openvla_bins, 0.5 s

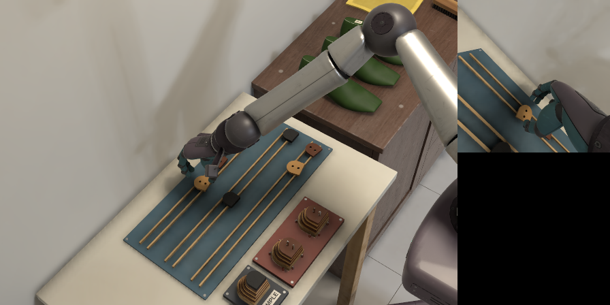R -68 53 1453, 5 61 79, -90 -32 30, 43, tips 15 18 124, 24 76 125, 7 76 125, -10 41 66, -21 39 59. Base. Camera 1211, -6 -62 -78

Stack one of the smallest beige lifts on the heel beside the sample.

129 142 145 128 128 128 114 128 128 128 128 128 128 128 128 128 128 128 128 128 128 128 128 128 128
